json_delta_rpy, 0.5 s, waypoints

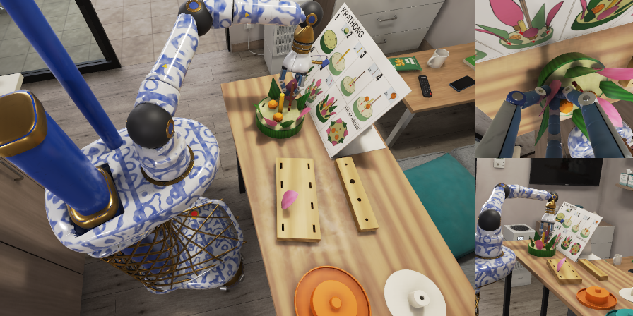R 537 60 76, -23 -13 -96, -83 -49 26, 5, tips 0 -14 147, 8 5 146, -6 5 147. Base. Camera 55 -512 795, 23 49 -84, 88 -48 -4

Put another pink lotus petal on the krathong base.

{"arm": {"position": {"x": 0.1, "y": 0.1, "z": 0.6}, "grip": 0.18, "thumb": {"thumb_x": 0.0, "thumb_y": -10.8, "thumb_z": -0.7}, "index": {"index_x": 10.3, "index_y": 5.8, "index_z": -0.1}, "middle": {"middle_x": -12.4, "middle_y": 5.9, "middle_z": -0.1}}, "base": {"forward": 0.1, "left": 0.0, "turn_left": 0.0}}
